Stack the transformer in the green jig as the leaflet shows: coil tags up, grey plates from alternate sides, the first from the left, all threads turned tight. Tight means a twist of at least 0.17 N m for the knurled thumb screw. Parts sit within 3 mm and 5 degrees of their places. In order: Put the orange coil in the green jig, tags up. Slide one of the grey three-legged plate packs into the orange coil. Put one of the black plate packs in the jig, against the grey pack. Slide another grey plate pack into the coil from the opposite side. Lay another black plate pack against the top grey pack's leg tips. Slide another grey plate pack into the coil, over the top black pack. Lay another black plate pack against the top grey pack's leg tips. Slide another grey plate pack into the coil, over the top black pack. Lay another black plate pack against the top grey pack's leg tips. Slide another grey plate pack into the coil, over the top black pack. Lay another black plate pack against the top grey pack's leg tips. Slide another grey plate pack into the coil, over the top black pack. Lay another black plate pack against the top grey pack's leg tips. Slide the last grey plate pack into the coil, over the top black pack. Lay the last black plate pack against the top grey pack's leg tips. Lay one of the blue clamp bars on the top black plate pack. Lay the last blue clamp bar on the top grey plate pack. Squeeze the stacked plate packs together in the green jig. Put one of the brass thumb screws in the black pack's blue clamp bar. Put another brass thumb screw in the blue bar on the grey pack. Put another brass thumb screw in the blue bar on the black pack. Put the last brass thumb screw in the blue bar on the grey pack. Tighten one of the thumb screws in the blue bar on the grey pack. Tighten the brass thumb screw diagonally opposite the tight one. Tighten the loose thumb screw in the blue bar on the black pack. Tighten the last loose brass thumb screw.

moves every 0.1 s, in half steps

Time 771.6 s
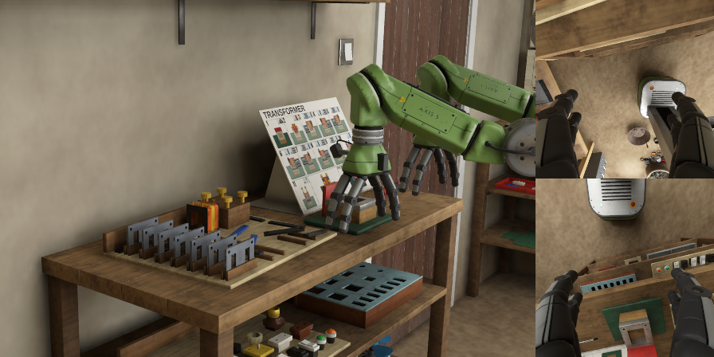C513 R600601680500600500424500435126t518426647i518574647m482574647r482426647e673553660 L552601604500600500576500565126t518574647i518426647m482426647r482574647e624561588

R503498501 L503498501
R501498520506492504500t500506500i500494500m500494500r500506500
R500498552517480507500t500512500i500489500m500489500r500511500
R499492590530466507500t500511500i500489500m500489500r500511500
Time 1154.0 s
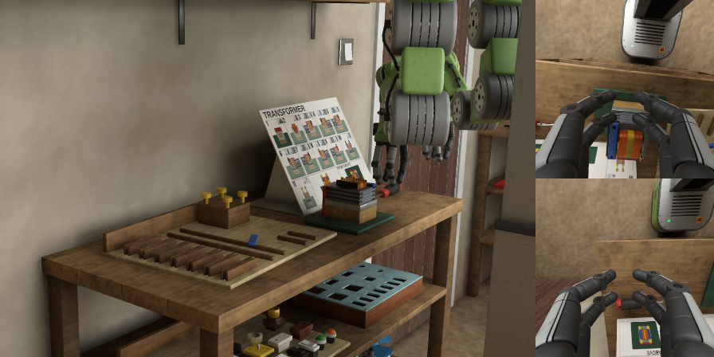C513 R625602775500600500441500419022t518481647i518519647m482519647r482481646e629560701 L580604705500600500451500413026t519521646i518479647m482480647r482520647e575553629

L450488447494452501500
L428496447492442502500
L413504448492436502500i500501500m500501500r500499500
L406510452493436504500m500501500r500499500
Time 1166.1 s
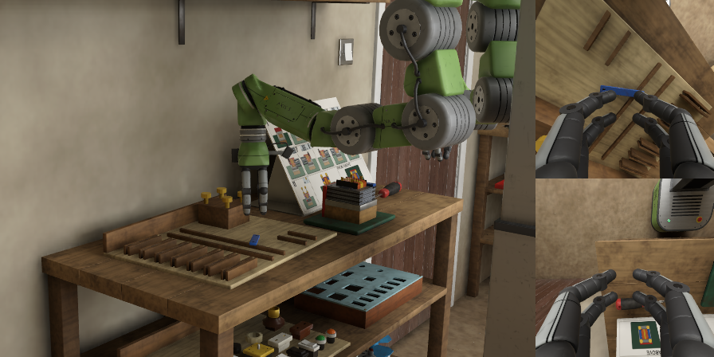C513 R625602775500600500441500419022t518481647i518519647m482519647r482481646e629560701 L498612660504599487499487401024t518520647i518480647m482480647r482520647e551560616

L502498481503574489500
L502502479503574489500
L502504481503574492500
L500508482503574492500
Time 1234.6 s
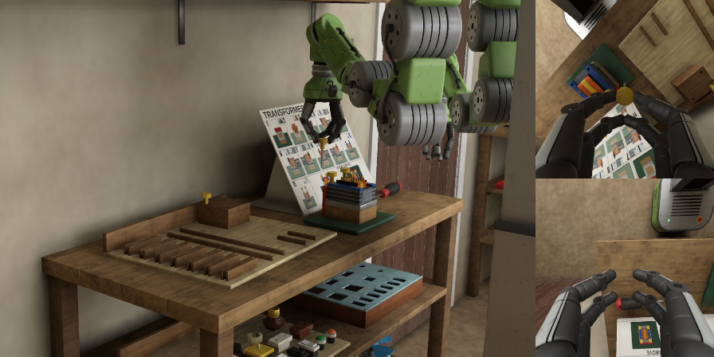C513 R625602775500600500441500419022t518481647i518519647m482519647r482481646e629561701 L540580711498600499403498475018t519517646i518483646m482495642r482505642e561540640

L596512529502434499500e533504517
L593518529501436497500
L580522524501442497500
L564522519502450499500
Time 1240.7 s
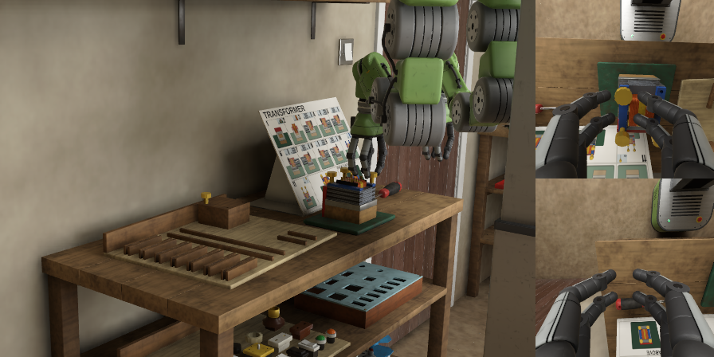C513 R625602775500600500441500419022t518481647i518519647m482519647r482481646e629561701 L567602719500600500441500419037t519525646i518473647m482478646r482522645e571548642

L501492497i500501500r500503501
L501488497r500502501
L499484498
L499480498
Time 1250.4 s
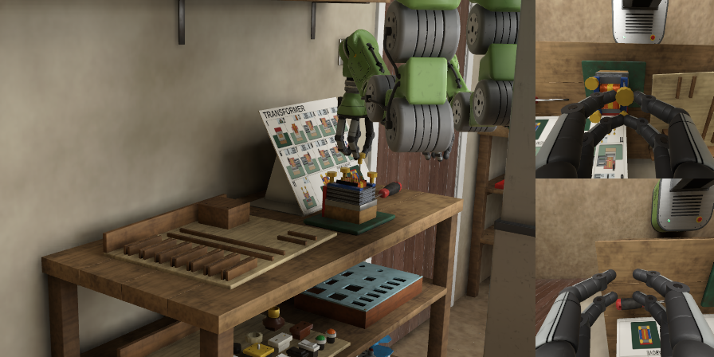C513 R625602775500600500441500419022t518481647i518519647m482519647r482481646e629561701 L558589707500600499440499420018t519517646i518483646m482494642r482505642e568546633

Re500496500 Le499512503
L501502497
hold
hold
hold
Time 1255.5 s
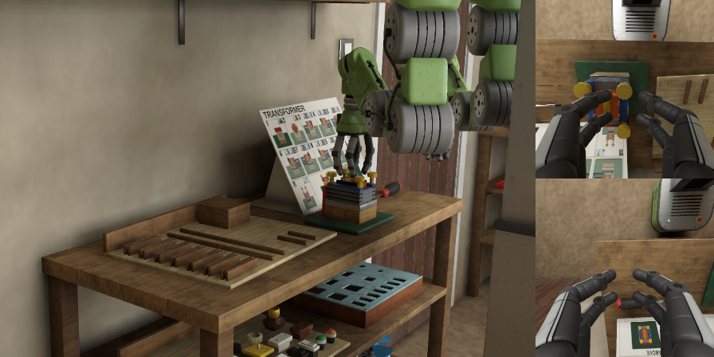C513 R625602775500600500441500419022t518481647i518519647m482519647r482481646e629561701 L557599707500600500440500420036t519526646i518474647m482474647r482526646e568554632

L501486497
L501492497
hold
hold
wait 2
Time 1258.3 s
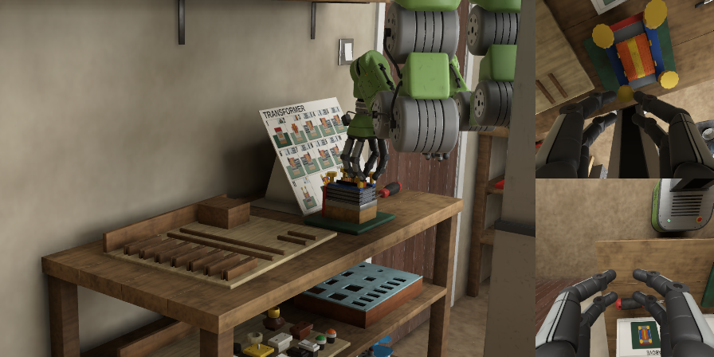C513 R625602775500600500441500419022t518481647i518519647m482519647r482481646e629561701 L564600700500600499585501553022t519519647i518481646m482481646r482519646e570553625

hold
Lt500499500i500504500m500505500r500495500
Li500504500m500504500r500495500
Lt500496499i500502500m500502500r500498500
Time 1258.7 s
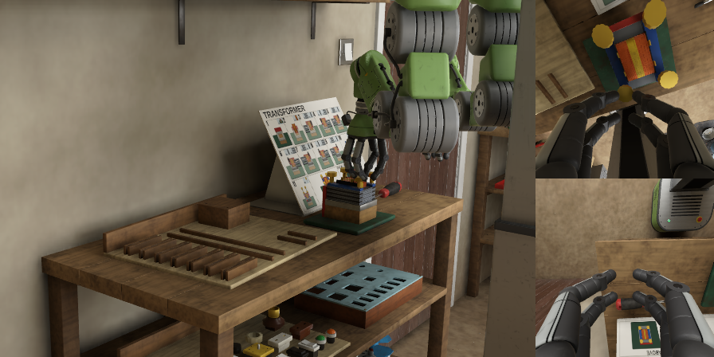C513 R625602775500600500441500419022t518481647i518519647m482519647r482481646e629561701 L564600700500600499585501553017t519518647i518485647m482487647r482513646e570553625

Lt500491497i500507497m500507497r500493497
L498500496502520499500
L492502493500562500500t500493497i500508497m500507497r500494497
L486502494500594500500t500495498i500508497m500505498r500496498
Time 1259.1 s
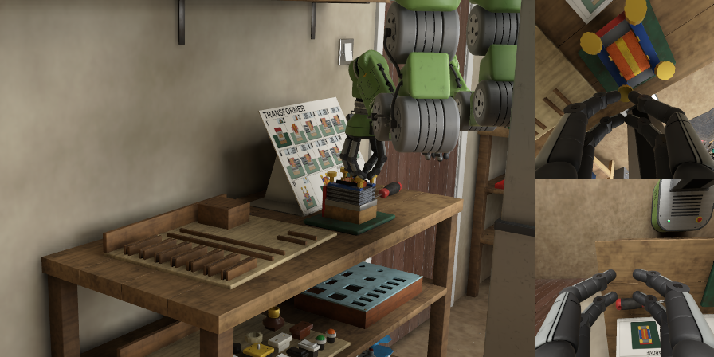C513 R625602775500600500441500419022t518481647i518519647m482519647r482481646e629561701 L563600700500600500594500534009t519512645i518487645m482493644r482508644e570554625

L484502495500606500500t500494498i500510496m500505498r500495498
L484500499500606500500t500493498i500511496m500505498r500494498
L485500501498606501500t500492497i500512495m500506497r500493497
L487502505500606500500t500491497i500514495m500508497r500493497
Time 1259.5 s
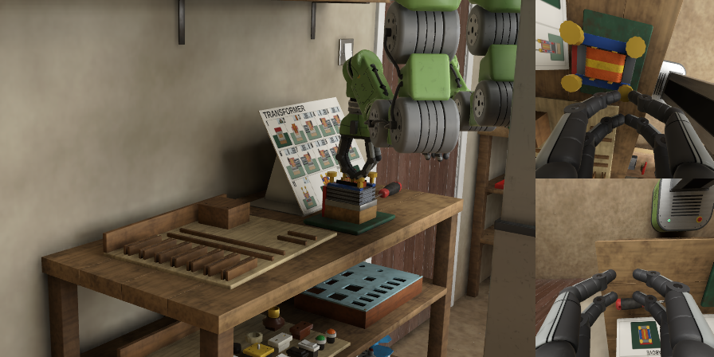C513 R625602775500600500441500419022t518481647i518519647m482519647r482481646e629561701 L559600700500600500585500447009t519511646i518487646m482494643r482506643e569558626

L488502508500606500500t499491496i500515494m500508496r500492496
L491502509500606500500e497500515
Re499504503 L492502511500608500500e496488513
L497502511500606500500
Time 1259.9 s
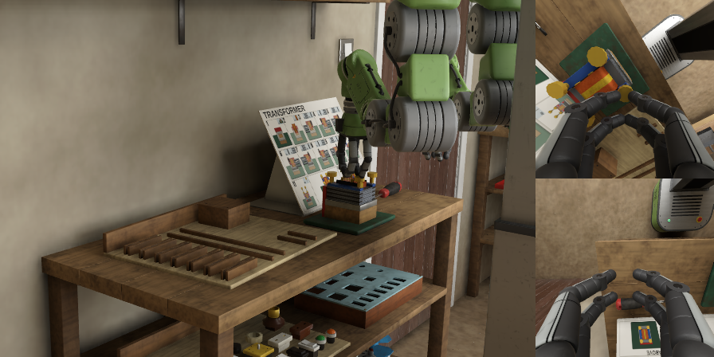C513 R625602775500600500441500419022t518481647i518519647m482519647r482481646e629561701 L557600703501600500519500402009t518511646i518487646m482495643r482506643e568558629

L499502512501606502500e497500517
L502502513501606502500e499496516
L505502511501604502500
L507502510500606500500
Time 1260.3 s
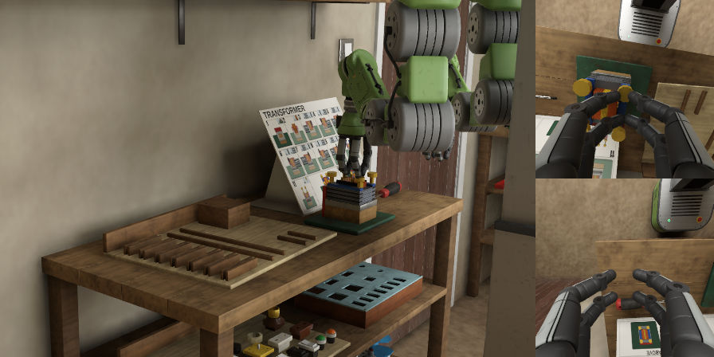C513 R625602775500600500441500419022t518481647i518519647m482519647r482481646e629561701 L558600707501600501443501418009t518511646i518486646m482495643r482506643e568558632

L511502508498608501500e504504516
L512500505501606502500e505498509
L514500502501606502500e507498505
L515500499500606500500e506500504
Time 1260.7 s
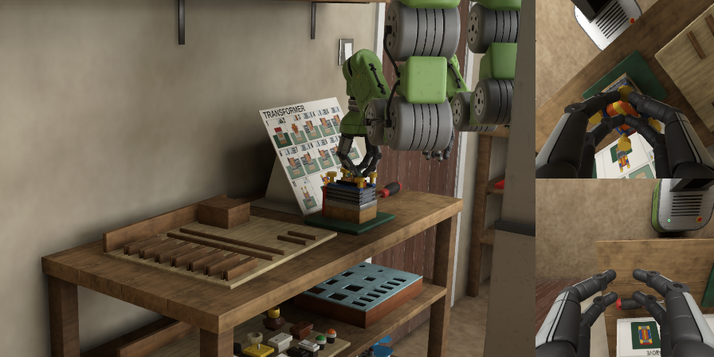C513 R625602775500600500441500419022t518481647i518519647m482519647r482481646e629561701 L561600708500600500403500476009t518511646i518487646m482495643r482506643e568559634

L516500496500606500500e505502502
L515500494500606500500e508502498
L513500491500606500500e506500495
L511500487502606499500e506500490
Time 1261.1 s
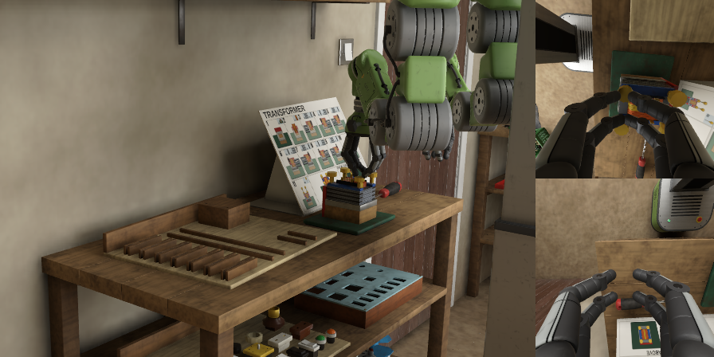C513 R625602775500600500441500419022t518481647i518519647m482519647r482481646e629561701 L564600708500600499416501554009t518511646i518486646m482495643r482506643e570559634

L511500486502606499500e505502488
L509500482500606500500
L506500481500606500500
L502500481500606500500
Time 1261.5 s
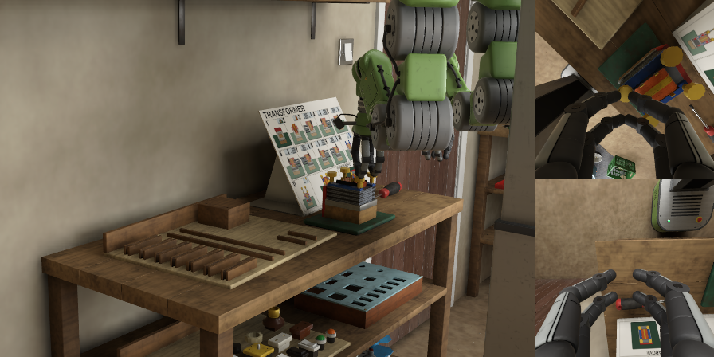C513 R625602775500600500441500419022t518481647i518519647m482519647r482481646e629561701 L566600704500600499491501600009t518512646i518487646m482495643r482506643e570561631

L499500480500604500500
L495500482500606500500
L494500483500606500500
L493500486500584500500
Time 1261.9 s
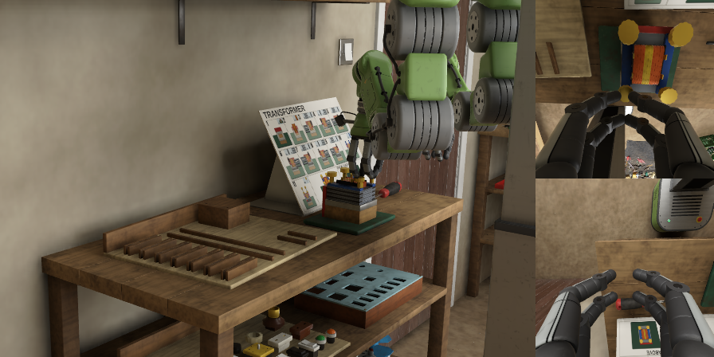C513 R625602775500600500441500419022t518481647i518519647m482519647r482481646e629561701 L565600701499600500564500576009t518512646i518487646m482495643r482506643e570565629

L496500493500542500500
hold
hold
L501494497r500492497
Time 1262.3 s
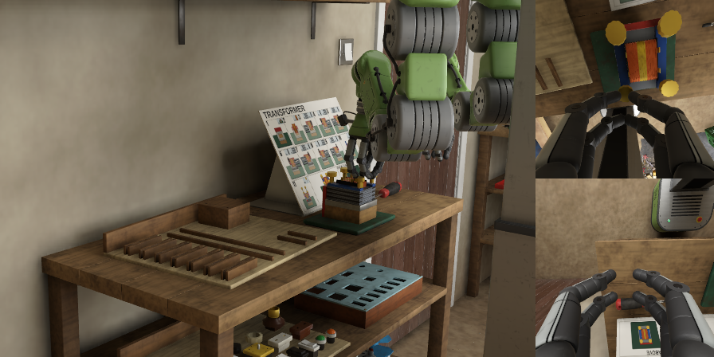C513 R625602775500600500441500419022t518481647i518519647m482519647r482481646e629561701 L565600701499600500572500569009t518512646i518487646m482495643r482506643e570566629

L501488497499492498500t500494497i500510495m500503498r500496498
L501488497499454498500t500501499i500501498m500494501r500505501
L500490496500412500500t500506501i500494501m500487503r500512503
L499498494500396500500t500511502i500488503m500488503r500512503
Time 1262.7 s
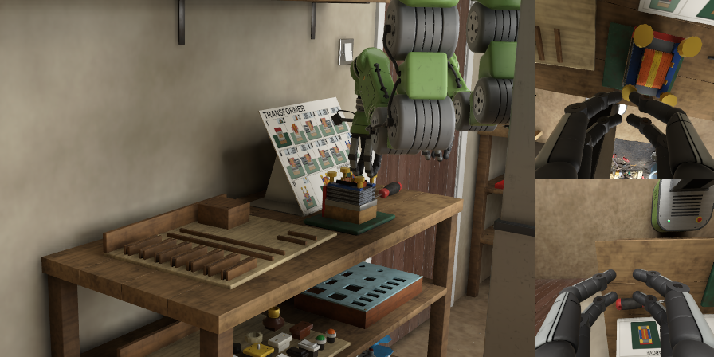C513 R625602775500600500441500419022t518481647i518519647m482519647r482481646e629561701 L565599700501600499535501594013t518515646i518486645m482486645r482513645e570562628

L498498496500392500500i500492502
L499498498498392501500m500496501r500504501
L499500498498392501500
L499500498501394502500
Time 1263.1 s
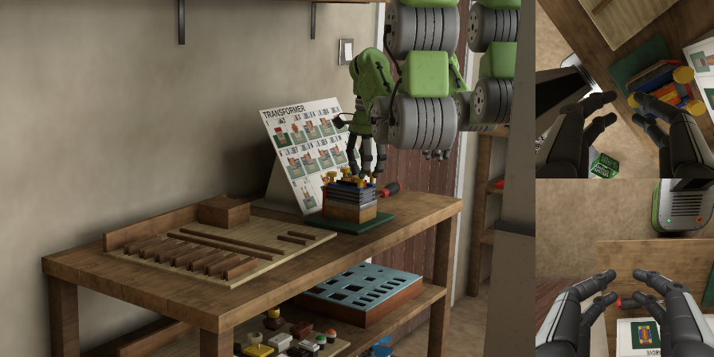C513 R625602775500600500441500419022t518481647i518519647m482519647r482481646e629561701 L564599701501600499454501589023t518520646i518481646m482481647r482519647e570557627

L500498496501394502500e500492496
L500498496500392500500e500500500
L500498496500392500500e499500503
L498500496498394501500e499500503
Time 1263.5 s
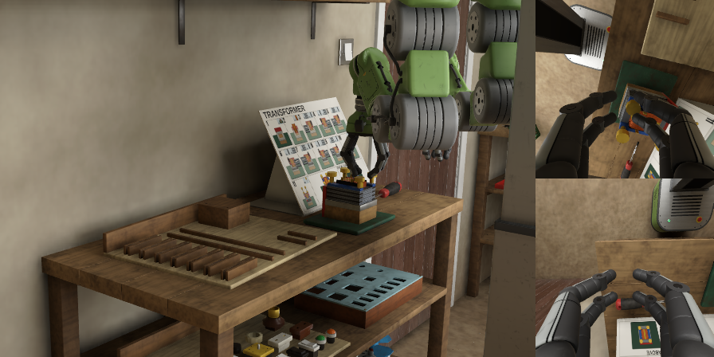C513 R625602775500600500441500419022t518481647i518519647m482519647r482481646e629561701 L564599700501600499404501527023t518520646i518481646m482481647r482519647e570556626

L499500498500394500500e499500503
L501498497500392500500e500502500
L500498496500392500500e500502500
L500500496500392500500e500500500
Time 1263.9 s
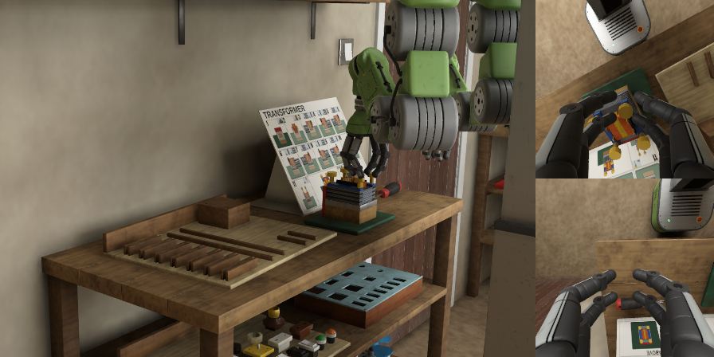C513 R625602775500600500441500419022t518481647i518519647m482519647r482481646e629561701 L564599700501600500410501457023t518520646i518481646m482481647r482519647e570556626

L498498496498392501500e500498500
L498498496498392501500e499500503
L500500496500392500500e500500500
L500500496500392500500e499500498
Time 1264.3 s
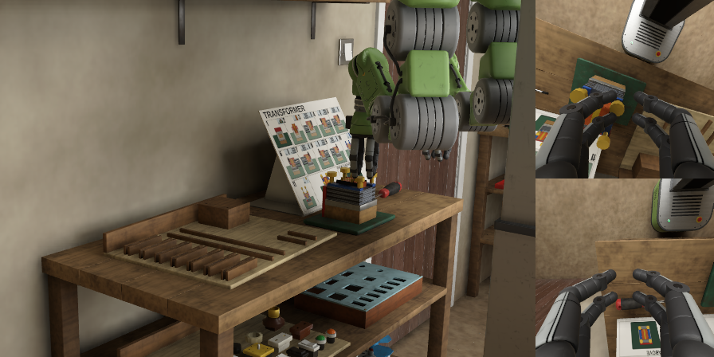C513 R625602775500600500441500419022t518481647i518519647m482519647r482481646e629561701 L564599700501600500481500402023t518520646i518481646m482481647r482519647e570556626

L498498496500392500500e500500500
L499498498501394502500e501502502
L501498497499392503500e501502502
L500500496500392500500e501500502
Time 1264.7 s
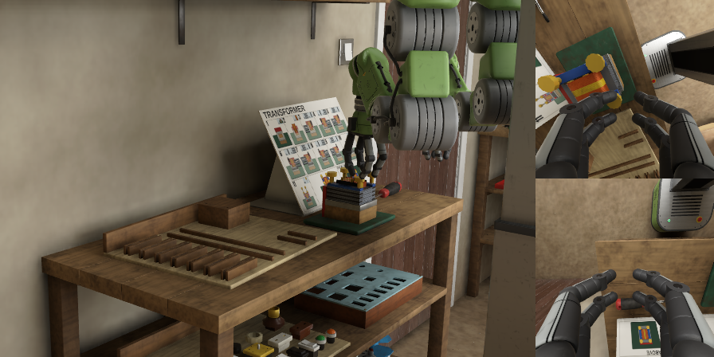C513 R625602775500600500441500419022t518481647i518519647m482519647r482481646e629561701 L563599700500600500550500414023t518520646i518481646m482481647r482519647e570556626

L500500496500392500500e500498500
L498498496500392500500e500498500
L498498496501392502500e501500502
L501498497501392502500e500498500
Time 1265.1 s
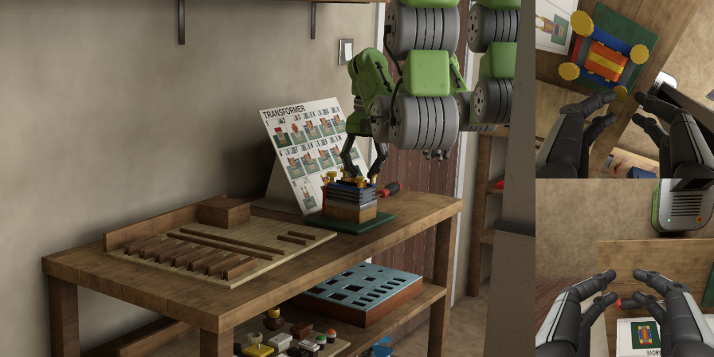C513 R625602775500600500441500419022t518481647i518519647m482519647r482481646e629561701 L563599700500600500599500489023t518520646i518481646m482481647r482519647e570556626

L501500497500400500500e501498502
L501506497500440500500
L501512497500480500500
L501510497
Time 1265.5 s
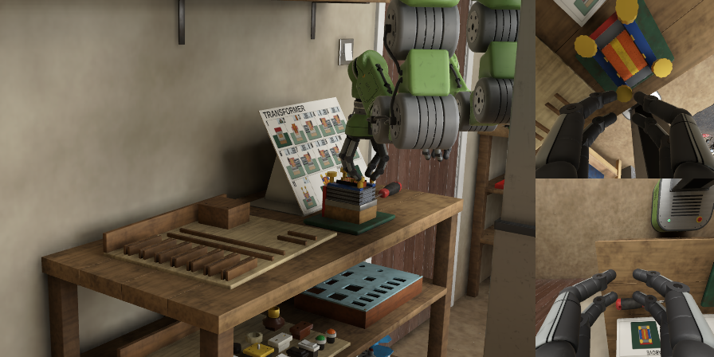C513 R625602775500600500441500419022t518481647i518519647m482519647r482481646e629561701 L563601700500600499596500527023t518520646i518481646m482481647r482519647e570556625

hold
hold
L500498496500500500500t500499501i500499501m500503500r500497500
Lt500496500m500505500r500495500
L501500497t500496500i500499500m500505500r500495500
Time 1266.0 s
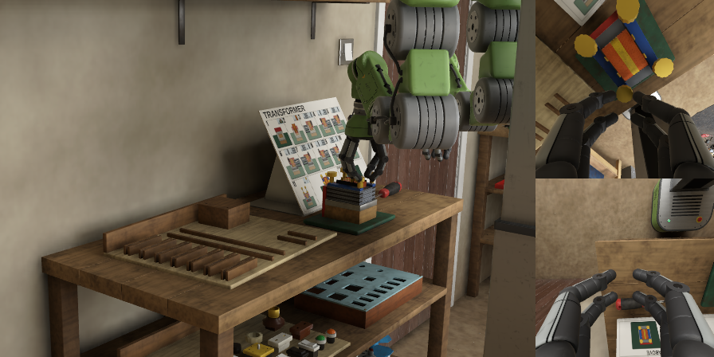C513 R625602775500600500441500419022t518481647i518519647m482519647r482481646e629561701 L563601700500600499596500527022t518517646i518480647m482484647r482516647e570556625

Lt500495500m500505500r500495500
Lt501500500i500502500m500501500r500499500
Lt500496498i500508497m500506497r500494497
L498498496500508500500t500495498i500510497m500507497r500493497
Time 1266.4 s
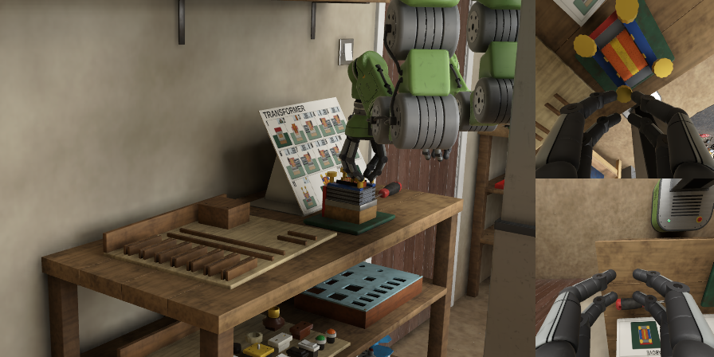C513 R625602775500600500441500419022t518481647i518519647m482519647r482481646e629561701 L563601700500600499597500526016t518515646i518483646m482489645r482511645e570556625

L494498496500546500500t500494498i500509497m500507497r500493497
L489500497500586500500i500507499
L486502498500604500500t500497499i500508498m500504499r500496499
L486502503500610500500t500497499i500509497m500504498r500496498
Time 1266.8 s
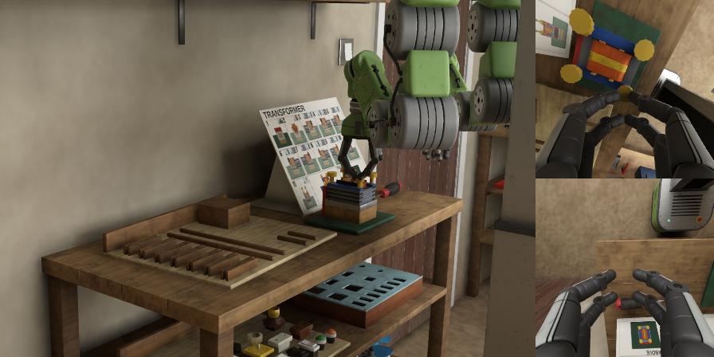C513 R625602775500600500441500419022t518481647i518519647m482519647r482481646e629561701 L560600700500600499596500473010t519511645i518486645m482493644r482507644e569558626

L488502506500610500500i500510497m500505498r500494498e496506509
L490502507500610500500t500495498i500511496m500506497r500493497e496496509
L494502510500610500500t500494498i500512496m500507497r500492497e497498513
L497502511500610500500t500493497i500513494m500509496r500492496e497500515
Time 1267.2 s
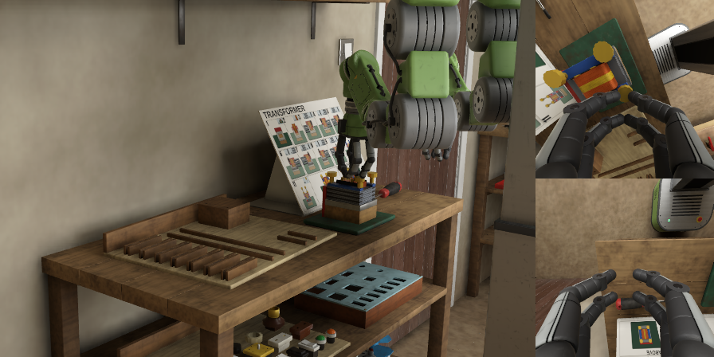C513 R625602775500600500441500419022t518481647i518519647m482519647r482481646e629561701 L558600702499600500535500406009t518511645i518486645m482494643r482505643e568559628

L499502512500610500500i500513495e497500517
L502502513500608500500e499500516
L506502512500610500500e499498516
L508502512500610500500e501500515
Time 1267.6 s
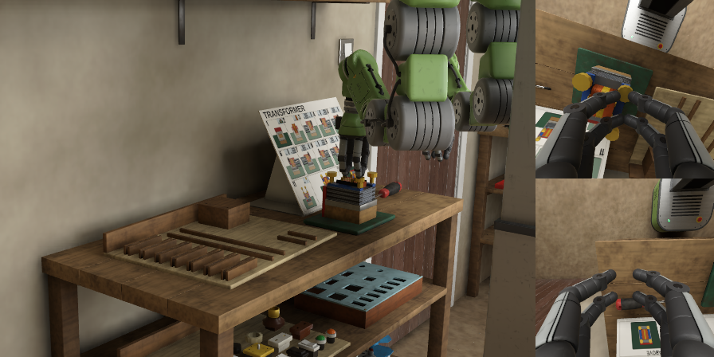C513 R625602775500600500441500419022t518481647i518519647m482519647r482481646e629561701 L558600706500600500454500411009t518511645i518486645m482494643r482506643e568558632

Re501498502 L512502510500610500500e503506514
L514502506500610500500e503504510
Re500496500 L515502503500610500500e504506507
L516502501500610500500e505504504
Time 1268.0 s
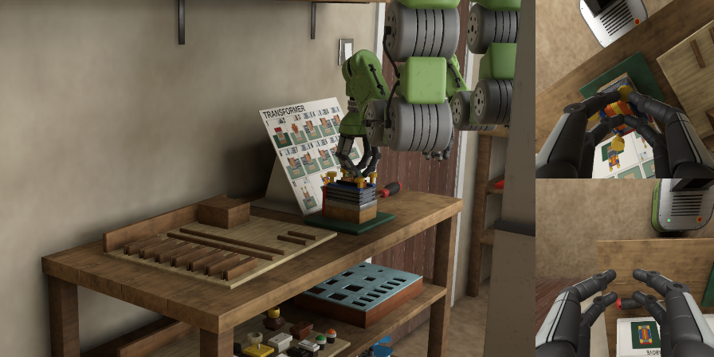C513 R625602775500600500441500419022t518481647i518519647m482519647r482481646e629560701 L561600708500600500403500474009t518512645i518486645m482494643r482506643e568559634

L517502498500610500500e504500500
L516502496500610500500e504500495
L516502492500610500500e504504494
L514500488502608499500e504504491
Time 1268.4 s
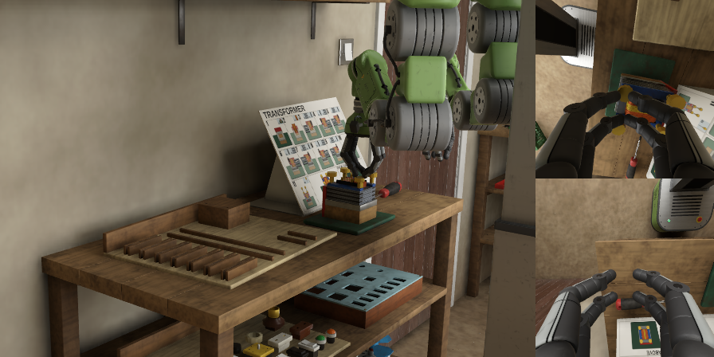C513 R625602775500600500441500419022t518481647i518519647m482519647r482481646e629560701 L564600708500600500416500554009t519512645i518486645m482494643r482506643e570559634

L511500487502608499500e503502487
L511502486500610500500e503500489
L507502483500608500500e503502489
L504500482500608500500e503502487
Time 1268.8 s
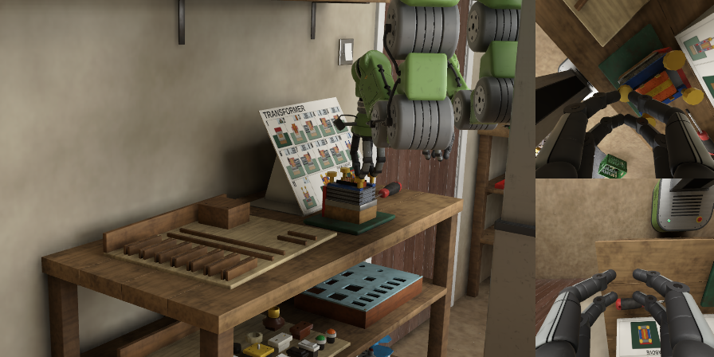C513 R625602775500600500441500419022t518481647i518519647m482519647r482481646e629560701 L566600705501600500483500599009t519511645i518486645m482494643r482506643e570559631

Re499508503 L502500481500608500500e502504486
L498500483500608500500
L496500484500610500500
L494500485500602500500
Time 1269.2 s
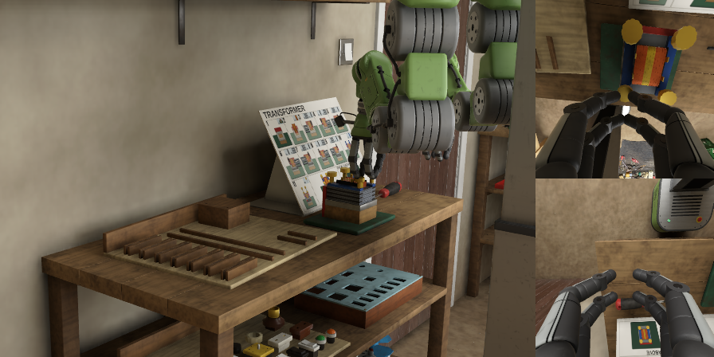C513 R625602775500600500441500419022t518481647i518519647m482519647r482481646e629561701 L565600701500600500561500579009t519511645i518486645m482494643r482506643e570562629

L495500491499562498500
L500500496499522498500
hold
hold
L501494497m500508497
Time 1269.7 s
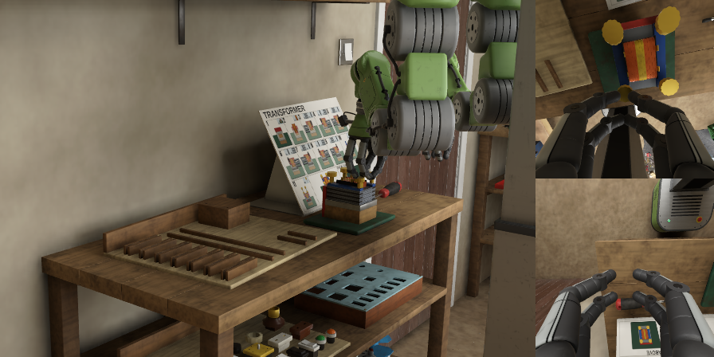C513 R625602775500600500441500419022t518481647i518519647m482519647r482481646e629561701 L565600701500600499575500566009t519511645i518486645m482494643r482506643e570563628

L501486497502492499500t500497499i500509497m500503499r500497499
L500486496502452499500t500503500i500500499m500494501r500507501
L502492495503410501500t500509502i500492502m500488503r500513503
L500500496502392499500t500510502i500489503m500488503r500512503
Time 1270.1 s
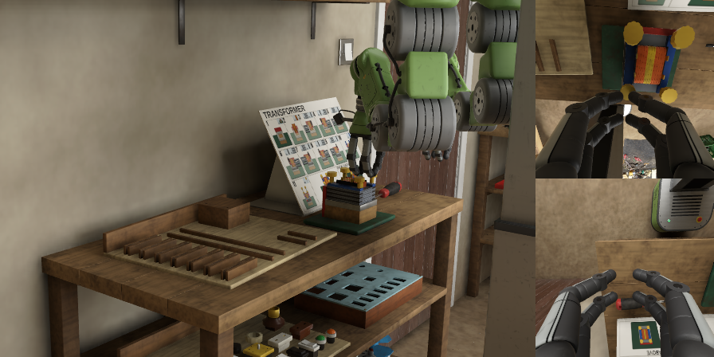C513 R625602775500600500441500419022t518481647i518519647m482519647r482481646e629561701 L565599700501600500547500588011t519514645i518488645m482489645r482511645e570560627

L498498496502390499500r500508502
L498498496500390500500
L499500498500390500500e501490497
L501500497499390498500e500502500
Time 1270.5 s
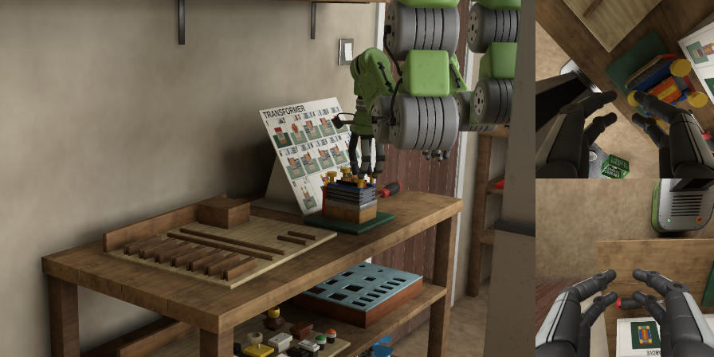C513 R625602775500600500441500419022t518481647i518519647m482519647r482481646e629561701 L564599700500600501465499594023t519520646i518481646m482481647r482519647e570556625

L501498497499390498500e499504503
L498498496500390500500e500498500
L500498496500388500500e500498500
L501498497500390500500e500502500
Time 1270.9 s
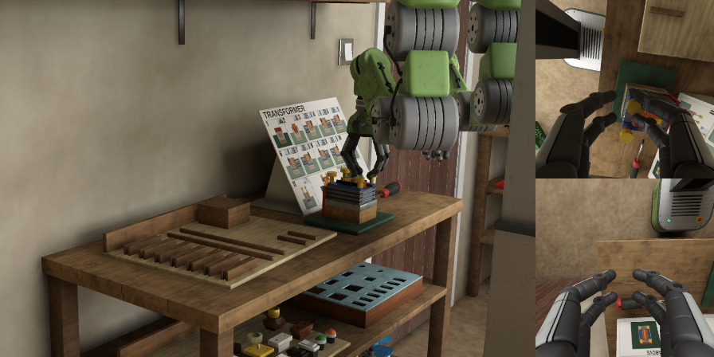C513 R625602775500600500441500419022t518481647i518519647m482519647r482481646e629561701 L564599700500600501406500535023t519520646i518481646m482481647r482519647e570556625

L501500497500390500500e501502502
L499498498502390499500e500500500
L498498496502388499500e500498500
L500500496499390498500e499498503
